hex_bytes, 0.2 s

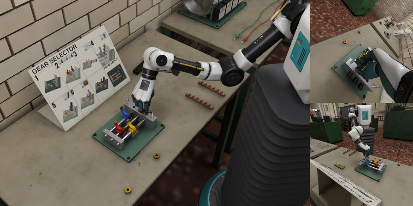R -26 999 929, -2 100 1, -39 0 -92, 4, tips 15 36 124, 24 55 126, 6 55 126, -10 41 60, -21 40 55. Base. Camera 1954, 1 72 69, 100 -1 0

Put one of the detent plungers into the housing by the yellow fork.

8017FD8647F47EB803FFF800800800800800800800800800800800800800800800800800800
